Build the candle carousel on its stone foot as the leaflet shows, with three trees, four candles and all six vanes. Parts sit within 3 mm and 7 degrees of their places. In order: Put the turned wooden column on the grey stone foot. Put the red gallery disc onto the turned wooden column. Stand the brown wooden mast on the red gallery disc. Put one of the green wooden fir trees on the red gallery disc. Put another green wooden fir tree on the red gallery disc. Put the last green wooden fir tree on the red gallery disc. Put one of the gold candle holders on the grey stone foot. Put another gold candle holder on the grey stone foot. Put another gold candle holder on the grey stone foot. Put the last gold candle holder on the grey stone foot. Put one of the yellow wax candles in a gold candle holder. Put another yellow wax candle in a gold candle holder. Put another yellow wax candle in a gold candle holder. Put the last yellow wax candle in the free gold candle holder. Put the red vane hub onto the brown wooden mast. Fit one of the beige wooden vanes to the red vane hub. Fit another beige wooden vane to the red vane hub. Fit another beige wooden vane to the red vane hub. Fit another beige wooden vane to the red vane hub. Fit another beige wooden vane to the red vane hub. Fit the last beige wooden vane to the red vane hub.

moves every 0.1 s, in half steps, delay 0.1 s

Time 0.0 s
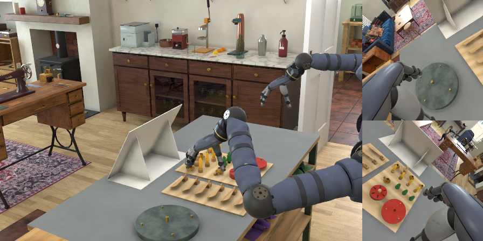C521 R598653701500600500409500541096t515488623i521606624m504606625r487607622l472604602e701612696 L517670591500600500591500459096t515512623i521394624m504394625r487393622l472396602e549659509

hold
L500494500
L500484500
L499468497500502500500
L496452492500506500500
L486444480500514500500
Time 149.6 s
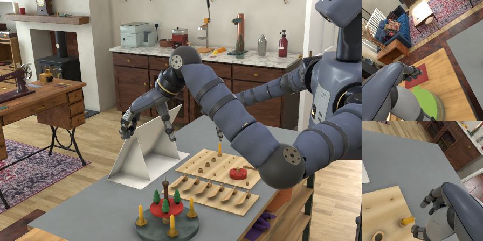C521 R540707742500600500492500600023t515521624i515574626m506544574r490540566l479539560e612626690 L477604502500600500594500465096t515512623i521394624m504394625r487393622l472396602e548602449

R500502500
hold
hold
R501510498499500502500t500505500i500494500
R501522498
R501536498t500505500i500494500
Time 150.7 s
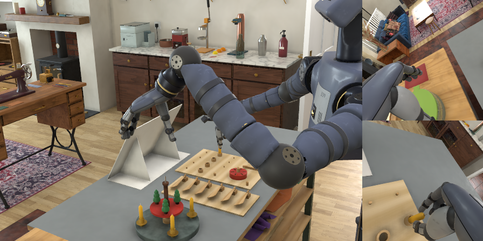C521 R540717742500600500492500600008t515529624i516562626m506544574r490540566l479539560e609634686 L477604502500600500594500465096t515512623i521394624m504394625r487393622l472396602e548602449

Rt500504500i501493500
Rt500502500i501494500
Rt500505499i501494498
Rt501510497i502490496m500500497r500500498l500500498
Rt501514495i502487494r500500497
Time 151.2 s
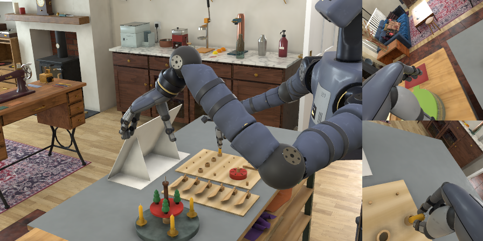C521 R540717742500600500492500600004t515531625i516556626m506544574r490540566l479539560e609634686 L477604502500600500594500465096t515512623i521394624m504394625r487393622l472396602e548602449

R500490500m500500497r500500497l501500497
R500478500t502515496i502485495m500500497r500500497
R498464495t502515496i502485495m500500497r500500497l501501497
R492456482m500500497r500500497
R478454456498496499500t502515495i503484493m500500497r500500497l500500498e507466515
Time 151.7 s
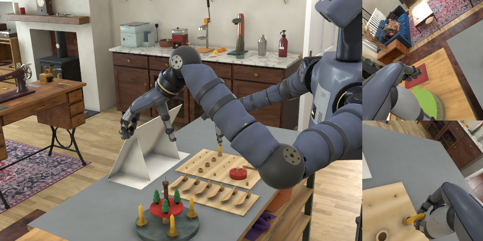C521 R540711741499600500492500600002t515533624i516556626m506544568r490540560l479540555e611630688 L477604502500600500594500465096t515512623i521394624m504394625r487393622l472396602e548602449

R462458429498490499500m500500497r500501497l500500498e502474511
R449466405498482499500i503484494m500500497l500500498e496488505
R440472389498476499500m500500497l500501498e492502499
R436476383498470499500m500501498r499501499
R437482381498468499500
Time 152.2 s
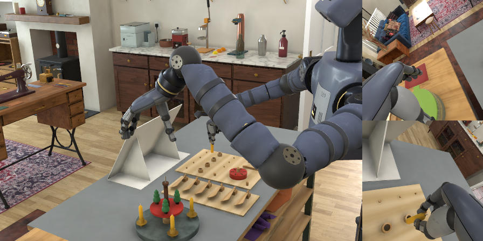C521 R526702716500600499475501597002t515533624i517556626m506544564r490541557l479540552e610628689 L477604502500600500594500465096t515512623i521394624m504394625r487393622l472396602e548602449

R438484384498468499500
R439488382498468499500t503515496m500500499r500501499l500501499
R437488381498468499500
R435490381498468499500
R437490381498468499500
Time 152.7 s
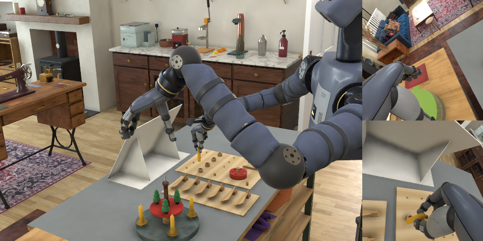C521 R511699687501600499450502587002t515533625i517556626m506545563r490542556l478542551e603636684 L477604502500600500594500465096t515512623i521394624m504394625r487393622l472396602e547602449

R437492381498468499500e445534463
R437494381497468501500e440530459
R436494383499468502500
R437496381498468499500
R437498381498468499500
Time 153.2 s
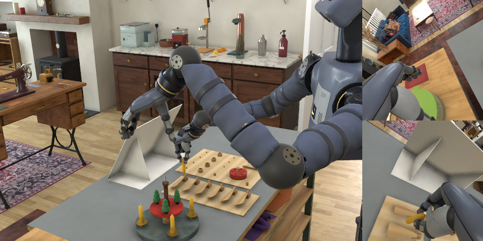C521 R493697656502600498427503568002t515533625i517556626m506545563r490542556l478542551e587646673 L477604502500600500594500465096t515512623i521394624m504394625r487393622l472396602e547602449

R439502382500468500500
R441506387500472500500t504515495r500501499
R445510399498478499500e442508438
R453516413497484501500e451504442
R465522434499490502500e465506449
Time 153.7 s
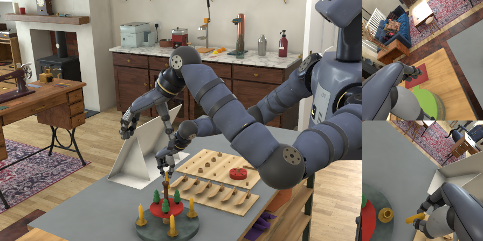C521 R477698627504600498412504548002t517533625i517556626m506545563r490543556l478542551e570651656 L477604502500600500594500465096t515512623i521394624m504394625r487393622l472396602e547602449

R479528454e478510460
R489526477
R496520492
R500512500
hold
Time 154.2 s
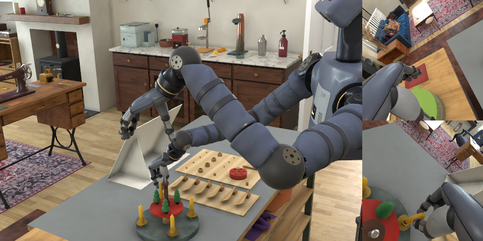C521 R473705618503600498411504545002t517533624i517556626m506545563r490543556l478542551e565652647 L477604502500600500594500465096t515512623i521394624m504394625r487393622l472396602e548602449

hold
hold
R502504501503500503500
R503508499507500505500
R504512499507500505500
R503516499
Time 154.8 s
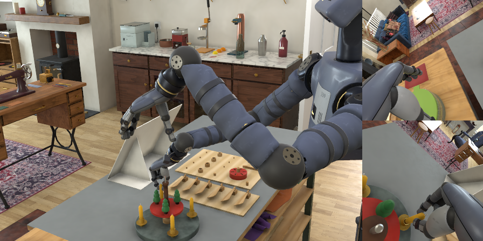C521 R473706618501600501411501546002t517533624i517556626m506545563r490543556l478542551e566654647 L477604502500600500594500465096t515512623i521394624m504394625r487393622l472396602e548602449

R500518500
R500518500
R502516501
R500512500
R500506500
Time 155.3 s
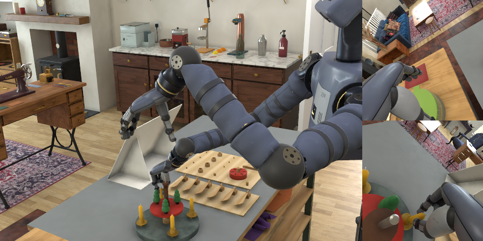C521 R474711618501600502411500546002t517533624i517556626m506545563r490543556l478542551e566655646 L477604502500600500594500465096t515512623i521394624m504394625r487393622l472396602e548602449

hold
hold
Rt501511497i501488496
R500498500t500504499i500496499
Rt500499500i500501500
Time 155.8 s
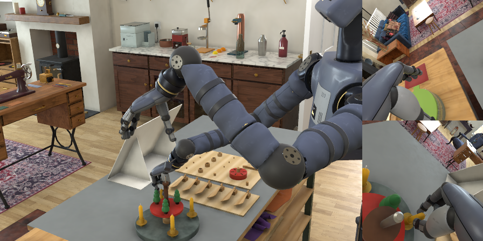C521 R473711618500600502411500546003t517533625i517556626m506545563r490543556l478542551e566655646 L477604502500600500594500465096t515512623i521394624m504394625r487393622l472396602e548602449

Rt500498500i500502500
Rt500497500i500503500
Rt500496500i500504500
Rt500499500i500503499m500499504r500499504l500499503
R500492500t499492500i499510499
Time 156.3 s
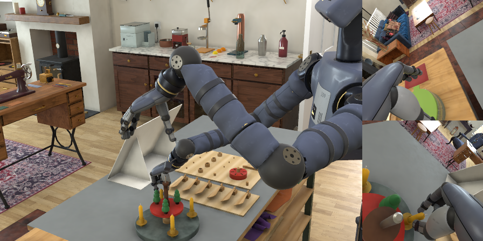C521 R473711618501600502411500546009t516529625i517561627m506545563r490543556l478542551e566655646 L477604502500600500594500465096t515512623i521394624m504394625r487393622l472396602e548602449

R502480501t499488500i498514499m500499508r500498507l501498506
R507464505t499492500r500499504
R515452512500502500500m500500506r500500504l500500503
R537456533500508500500i500501500r500500502l500500502
R562466552500514500500r500500502l500500502
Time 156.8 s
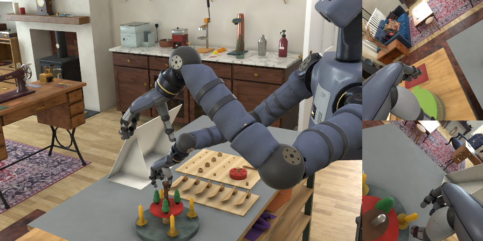C521 R476702620500600502412499547025t515519625i515575625m506543572r490541563l478540557e569654651 L477604502500600500594500465096t515512623i521394624m504394625r487393622l472396602e548602449

R578480567500524500500m500500501r500500502e556494563
R583490571498530499500m500500501r500500502
R585496571498534499500
R585500571501534498500
R585504571501536498500
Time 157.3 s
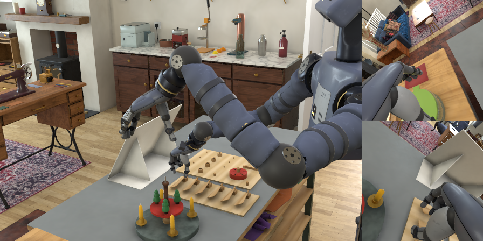C521 R494698636500600501423499564025t515519625i515574625m506543574r490541566l478539559e582653663 L477604502500600500594500465096t515512623i521394624m504394625r487393622l472396602e548602449

R585506571501536498500
R585508571500534500500
R585508571498534499500e565474543
R585510571498536499500e563468542
R584510573500536500500
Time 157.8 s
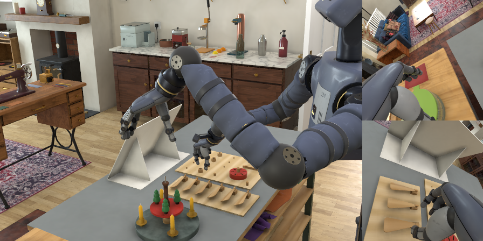C521 R519700656500600500450500587025t515519625i515574625m506543574r490541566l478539559e603647676 L477604502500600500594500465096t515512623i521394624m504394625r487393622l472396602e548602449

R585514571501534498500
R583514571501534498500
R582516568500534500500
R581520570500534500500e552452527
R577526564500530500500
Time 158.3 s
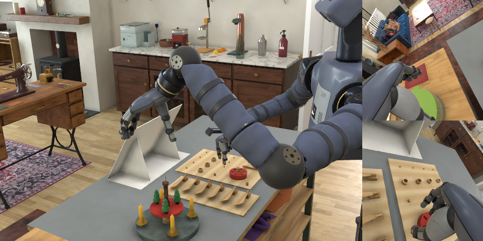C521 R541704675500600500480500598025t515519625i515574625m506543574r490541566l478539559e619636684 L477604502500600500594500465096t515512623i521394624m504394625r487393622l472396602e548602449

R568528559501524498500
R554532545501514498500
R538534531500508500500
R522530516
R508522507
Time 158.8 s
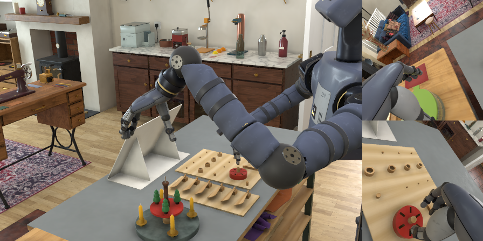C521 R556712687500600499496501600025t515519625i515574625m506543574r490541566l478539559e627631686 L477604502500600500594500465096t515512623i521394624m504394625r487393622l472396602e548602449

R502512501
hold
hold
R499508497t500503500i500498500
R499518497503500499500t500506500i500495500
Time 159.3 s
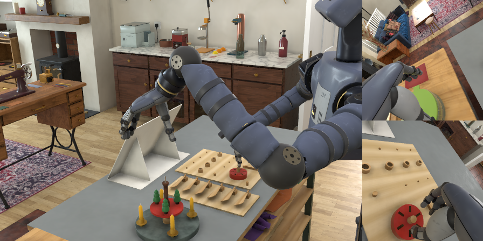C521 R557714687500600500496500600025t515519625i515574625m506543574r490541566l478539559e627632686 L477604502500600500594500465096t515512623i521394624m504394625r487393622l472396602e548602449

R500530500
R500536500t500505500i500495500
R501530498t500505500i500495500
R500518500t500505500i500495500
Rt500505500i500495500
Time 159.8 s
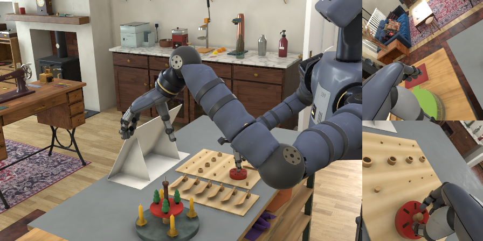C521 R556722687501600501496499600013t515528625i515567625m506543574r490541566l478539559e627638682 L477604502500600500594500465096t515512623i521394624m504394625r487393622l472396602e548602449

R500502500t500505500i500495500
Rt499505500i500495500
Rt499500500i500495500
Ri501494500
Rt500505499i500496499
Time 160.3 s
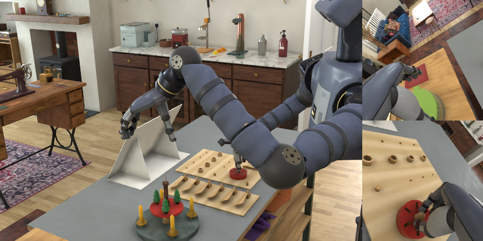C521 R556722687500600501496499600005t515532625i516561626m506543574r490541566l478539559e627638682 L477604502500600500594500465096t515512623i521394624m504394625r487393622l472396602e548602449

Rt501511497i501492497m500500498r500500498l500500499
Rt501512497i501494497m500500497r500500497l501500497
Rt501511497i501492497m500500497
Rm500500497r500500497l501501497
Ri502490497m500500497r500500497
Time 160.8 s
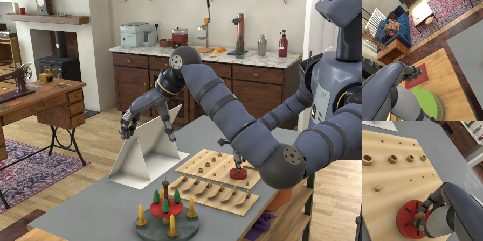C521 R556723687501600501496499600003t515534625i516560625m506544571r490541563l479540556e627638682 L477604502500600500594500465096t515512623i521394624m504394625r487393622l472396602e548602449

R500498500t501511497m500500497l500500498
R500490500m500500497r500500497l500500498
R501478498m500500497l500500498e498480512
R495464492500498500500t501512497i501489497m500500497r500501497l500501498
R485450482500496500500m500500497l500501498
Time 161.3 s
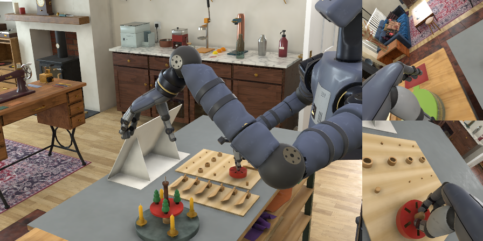C521 R556718686500600501495499600003t515534625i516560626m506544566r490541559l479540553e626635684 L477604502500600500594500465096t515512623i521394624m504394625r487393622l472396602e548602449

R468440461500484500500t501513496i501487495m500500497r499501498
R451434442500470500500t502515495i503485494m500501498l500501499
R439436427500456500500t502517494i503483494r499501499
R435440421500444500500t502518493i503482493m500501499
R434444418500440500500r500501499
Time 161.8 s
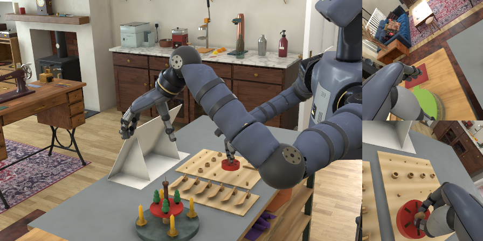C521 R543702671500600501465499594003t515535625i516560626m507545563r490542557l478542551e620633686 L477604502500600500594500465096t515512623i521394624m504394625r487393622l472396602e548602449

R434446418498438499500t502517494r500501499
R434450418498438499500
R434450418500438500500e454504498
R433452416499438502500
R432452418497438501500
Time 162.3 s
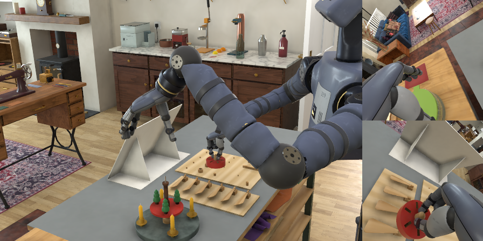C521 R525688649500600502420499560003t515535624i516559625m507545563r490543556l478542551e608635685 L477604502500600500594500465096t515512623i521394624m504394625r487393622l472396602e548602449

R433456416498438499500
R431456415500438500500
R431456415499440502500
R431456415497440501500
R431458415497438501500
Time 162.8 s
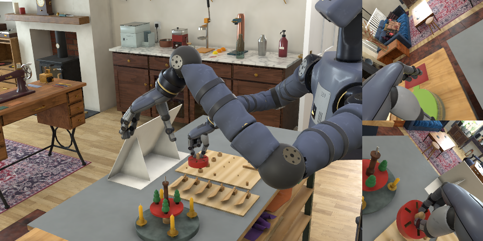C521 R509678629499600502401499513003t515535624i516559625m507545563r490543556l478542551e595639680 L477604502500600500594500465096t515512623i521394624m504394625r487393622l472396602e548602449

R429460415497438501500
R429462415498440499500
R431464415498442499500
R434472418497450501500
R438482424497464501500
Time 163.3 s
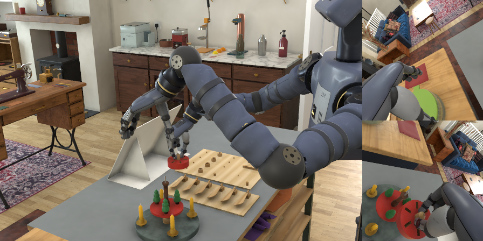C521 R490668607499600501409500459003t515535624i516559625m507545563r490543556l478542551e573640669 L477604502500600500594500465096t515512623i521394624m504394625r487393622l472396602e548602449

R450496439499478502500
R465510455499490502500
R482518474498496499500
R493518491
R500512500
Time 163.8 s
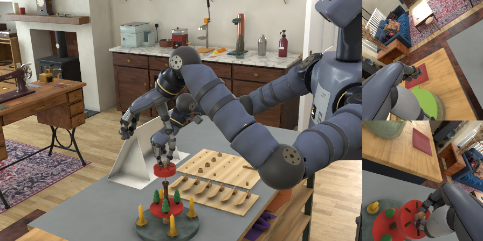C521 R479669595499600500416500446003t515535624i516559625m507545563r490543556l478542551e560640657 L477604501500600500594500465096t515512623i521394624m504394625r487393622l472396602e548602449

hold
R502500501499500502500
hold
hold
R500504500500502500500
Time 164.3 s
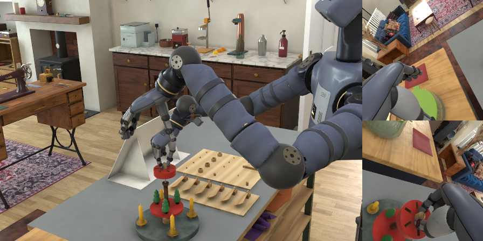C521 R480670595499600500416499446003t515535624i516559625m507545563r490543556l478542551e561641657 L477604502500600500594500465096t515512623i521394624m504394625r487393622l472396602e548602449

R500512500499502502500
R501516498
R502518501
R502520501
R500520500
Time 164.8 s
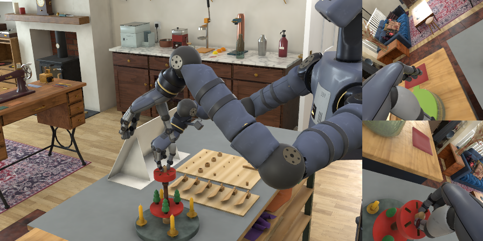C521 R480674595498600500416498447003t515535624i516559625m507545563r490543556l478542551e562642657 L477604502500600500594500465096t515512623i521394624m504394625r487393622l472396602e548602449

R501518498
R501518498
R502516501
R500512500
R500506500
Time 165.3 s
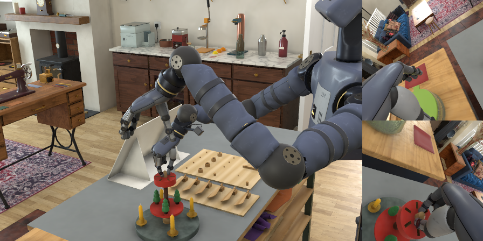C521 R480679595498600500416498446003t515535624i516559625m507545563r490543556l478542551e563644656 L477604502500600500594500465096t515512623i521394624m504394625r487393622l472396602e548602449

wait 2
Rt501509497i501491497
Rt501500500i500499500
Rt500499500i500501500
Rt500498500i500503500
R500500500t500497500i500504500
Rt500492500i499507500m500500502r500499502l500499501
Rt500494500m500497504r500497503l501498505
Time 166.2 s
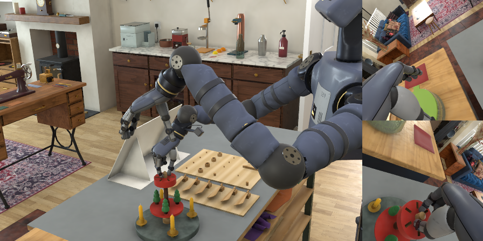C521 R480679594498600500416498446009t515531625i516564626m507545563r490543556l478542551e563644656 L477604502500600500594500465096t515512623i521394624m504394625r487393622l472396602e548602449

Rm500499505r500498506l500499503
Ri500501500m500498505r500499504l501498503
R500496500t500499500m500500507l501498503
R500488500r500500502
R501476503r500500502l500500502
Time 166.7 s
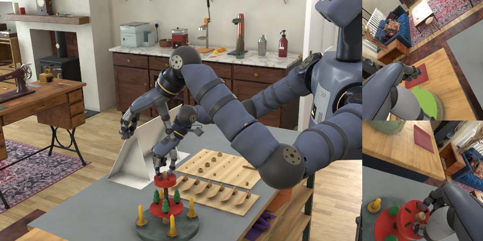C521 R480679594498600500416498446015t515526625i515569626m507542570r490540562l479539556e563644656 L477604502500600500594500465096t515512623i521394624m504394625r487393622l472396602e548602449

R502458505500502500500m499501502r500500502l500500502
R508446514500504500500r500500502
R525454541500512500500r500500502
R542476571501524498500l500501501
R554508586501532498500
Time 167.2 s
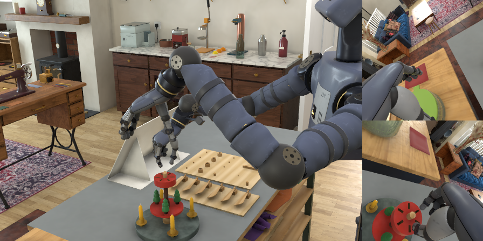C521 R483668600498600500412498452016t515525625i515569626m506543574r490540565l479538559e567641664 L477604501500600500594500465096t515512623i521394624m504394625r487393622l472396602e548602449

R553530588500536500500e574496561
R552544585501538498500
R549548582501540498500
R546554578501540498500
R547556577500540500500
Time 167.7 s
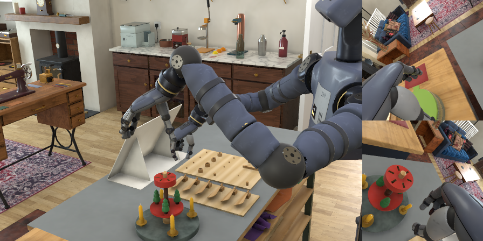C521 R497677623499600500401499485016t515525625i515569626m506543574r490540566l478539560e587640677 L477604502500600500594500465096t515512623i521394624m504394625r487393622l472396602e548602449

R547558577500538500500
R546558578501538498500
R546560578501540498500
R545562576501540498500
R544564573500538500500
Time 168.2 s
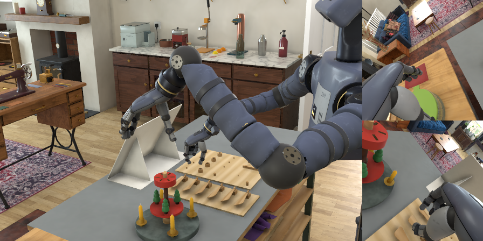C521 R510693644499600500402499521016t515525625i515569626m506543574r490540566l478539560e603638683 L477604502500600500594500465096t515512623i521394624m504394625r487393622l472396602e548602449

R542564571500538500500
R540566566501534498500
R535566555501528498500e527506497
R525560541500518500500
R518552528500510500500
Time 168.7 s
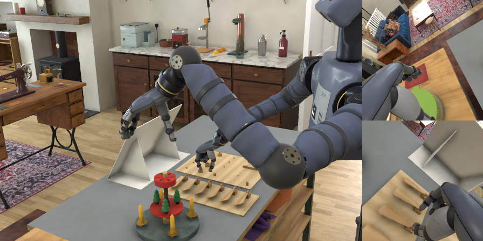C521 R519709659500600500412500548016t515525625i515569626m506543574r490540566l478539560e611638683 L477604502500600500594500465096t515512623i521394624m504394625r487393622l472396602e548602449

R510538514
R502524505
R500510500
hold
hold
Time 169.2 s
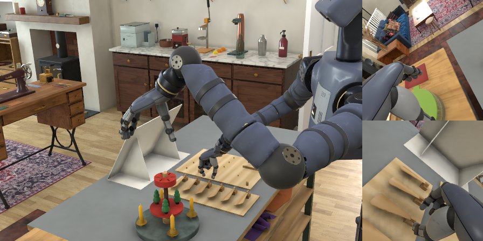C521 R522718663500600500414500552016t515525625i515569626m506543574r490540566l478539560e613641681 L477604502500600500594500465096t515512623i521394624m504394625r487393622l472396602e548602449

R501506498t500505500i500495500
R501514498500502500500t500506500i500494500
R500524500t500506500i500493500
R502528501t500505500i500493500
R502524501t501505500i501493500
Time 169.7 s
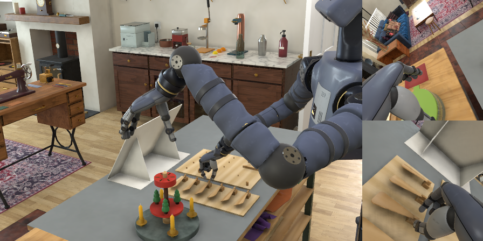C521 R522721663500600500415500552007t515531625i515562626m506544574r490540566l478539560e613643680 L477604502500600500594500465096t515512623i521394624m504394625r487393622l472396602e548602449

R500516500t500505500i501493500
Rt500505500i501493500
Rt500505500i501494499
Rt500502499i500497499
Rt501506498i501493498m500500499r500500499l501500499
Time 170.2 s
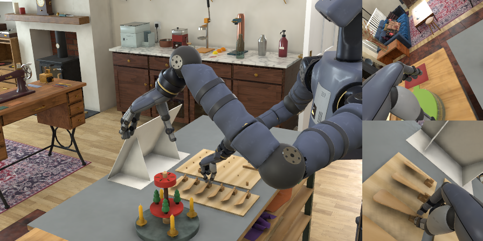C521 R522724663500600500415500552000t515536625i516554626m506544574r490540566l478539560e613645678 L477604502500600500594500465096t515512623i521394624m504394625r487393622l472396602e548602449

Ri501493497m501500497r500500497l501500497
Ri501494498
Rm500500497r500500497l500500497
Rm500500497r500501498
Rr500501498l500501498
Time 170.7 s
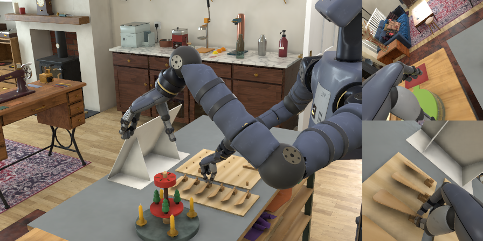C521 R522724663500600500415500552000t515537624i516554626m506544570r490540562l479539556e613645678 L477604502500600500594500465096t515512623i521394624m504394625r487393622l472396602e548602449

R500490500
R501478498
R501466498
R499458496502496501500
R490444481502488501500
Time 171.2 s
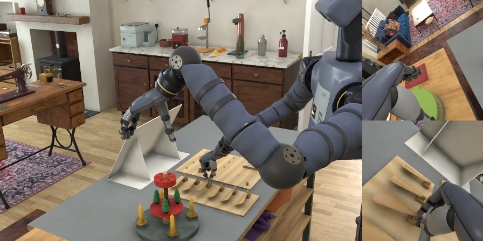C521 R522718663500600500414500552000t515537624i516553626m507544569r490541561l479540555e613642681 L477604502500600500594500465096t515512623i521394624m504394625r487393622l472396602e548602449

R481434465502476501500
R475434452502460501500
R473442445503448499500
R473446441504444499500
R473448439504442501500
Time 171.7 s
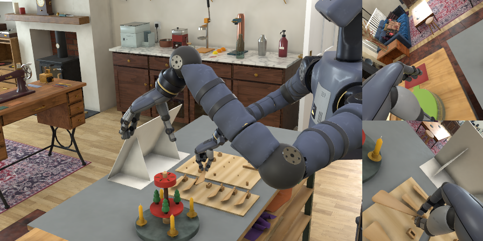C521 R516703652499600503402499522000t515537624i516553626m507544569r490541561l479540555e609635685 L477604502500600500594500465096t515512623i521394624m504394625r487393622l472396602e548602449

R473450439501440503500t500506498i501493498m500500499r500501499
R471452440501440503500t500507498i501492498m500500498l500500499
R469454438503440503500t501508497m500500497r500501498
R469454438503442503500t501509497i501490496r500501498l500501498
R469456438501442503500i502491496m500501497r500501497
